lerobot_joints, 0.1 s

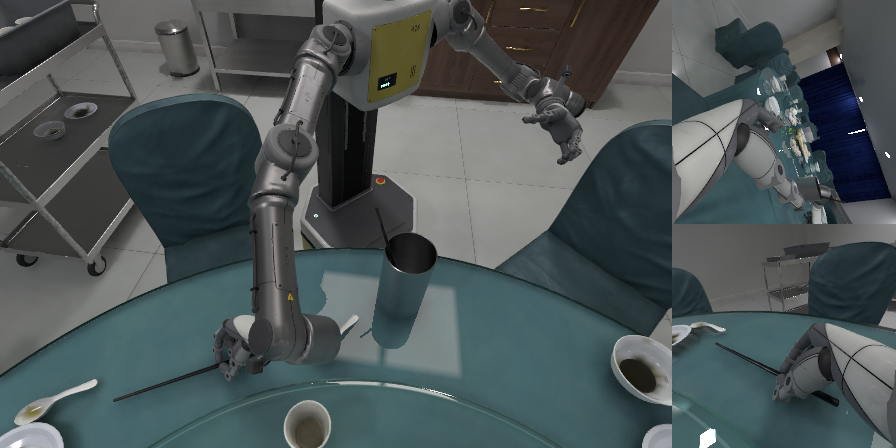R joints 67 64 -90 24 -113 99 -12, 523 -792 765, -3 -64 -77, -100 3 2, 0, tips 18 42 123, 19 60 124, 7 47 74, -11 44 66. L joints 26 47 -23 114 -103 24 -91, 578 61 961, 6 -99 16, -97 -1 26, 104, tips 9 10 133, 25 -112 135, 7 -113 135, -11 -113 131. Torso joints 555. Camera 844 -750 1451, -53 38 -76, 59 81 -1
{"right_j1.pos": 66.8, "right_j2.pos": 63.8, "right_j3.pos": -89.6, "right_j4.pos": 24.4, "right_j5.pos": -113.3, "right_j6.pos": 99.3, "right_j7.pos": -11.6, "right_grip.pos": 0, "right_thumb_x.pos": 18.1, "right_thumb_y.pos": 41.7, "right_thumb_z.pos": 122.8, "right_index_x.pos": 19.1, "right_index_y.pos": 60.3, "right_index_z.pos": 123.9, "right_middle_x.pos": 6.8, "right_middle_y.pos": 46.8, "right_middle_z.pos": 74.5, "right_ring_x.pos": -10.7, "right_ring_y.pos": 43.9, "right_ring_z.pos": 65.8, "left_j1.pos": 26.2, "left_j2.pos": 46.5, "left_j3.pos": -22.7, "left_j4.pos": 113.9, "left_j5.pos": -102.8, "left_j6.pos": 23.8, "left_j7.pos": -90.8, "left_grip.pos": 100, "left_thumb_x.pos": 8.8, "left_thumb_y.pos": 9.9, "left_thumb_z.pos": 133.1, "left_index_x.pos": 24.9, "left_index_y.pos": -112.5, "left_index_z.pos": 134.8, "left_middle_x.pos": 6.5, "left_middle_y.pos": -112.5, "left_middle_z.pos": 135.3, "left_ring_x.pos": -11.4, "left_ring_y.pos": -113.2, "left_ring_z.pos": 131.3, "t1.pos": 554.6}

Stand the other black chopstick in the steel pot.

{"right_j1.pos": 67.0, "right_j2.pos": 63.7, "right_j3.pos": -89.7, "right_j4.pos": 24.2, "right_j5.pos": -113.3, "right_j6.pos": 99.3, "right_j7.pos": -11.9, "right_grip.pos": 0, "right_thumb_x.pos": 18.1, "right_thumb_y.pos": 45.7, "right_thumb_z.pos": 121.8, "right_index_x.pos": 19.1, "right_index_y.pos": 57.3, "right_index_z.pos": 122.9, "right_middle_x.pos": 6.7, "right_middle_y.pos": 46.8, "right_middle_z.pos": 72.3, "right_ring_x.pos": -10.8, "right_ring_y.pos": 45.0, "right_ring_z.pos": 63.9, "left_j1.pos": 26.2, "left_j2.pos": 46.5, "left_j3.pos": -22.7, "left_j4.pos": 113.9, "left_j5.pos": -102.8, "left_j6.pos": 23.8, "left_j7.pos": -90.8, "left_grip.pos": 100, "left_thumb_x.pos": 8.8, "left_thumb_y.pos": 9.9, "left_thumb_z.pos": 133.1, "left_index_x.pos": 24.9, "left_index_y.pos": -112.5, "left_index_z.pos": 134.8, "left_middle_x.pos": 6.5, "left_middle_y.pos": -112.5, "left_middle_z.pos": 135.3, "left_ring_x.pos": -11.4, "left_ring_y.pos": -113.2, "left_ring_z.pos": 131.3, "t1.pos": 554.6}
